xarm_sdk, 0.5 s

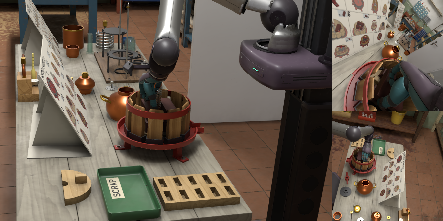R 464 13 142, -7 1 -100, 13 -99 -2, 56, tips 15 -2 124, 19 32 78, 2 107 126, -13 114 119, -29 107 101. Base. Camera 832 1543 799, -25 -89 -39, -97 24 6
arm.set_servo_cartesian([463.7, 12.9, 142.3, -179.1, 4.2, 7.3])
arm.set_gripper_position(498)
arm.move_thumb(14.7, -1.7, 124.0)
arm.move_index(19.3, 32.4, 78.4)
arm.move_middle(2.3, 106.7, 126.1)
arm.move_ring(-13.2, 114.0, 119.3)
arm.move_little(-29.4, 106.5, 100.9)
base.move(0.0, 0.0, 0.0)

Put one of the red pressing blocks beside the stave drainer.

arm.set_servo_cartesian([463.9, 12.6, 205.6, -179.1, 4.2, 7.3])
arm.set_gripper_position(365)
arm.move_thumb(13.1, 24.1, 123.8)
arm.move_index(19.3, 32.0, 78.9)
arm.move_middle(3.6, 85.1, 127.2)
arm.move_ring(-12.8, 114.1, 119.1)
arm.move_little(-29.7, 108.1, 100.5)
base.move(0.1, 0.0, 0.0)
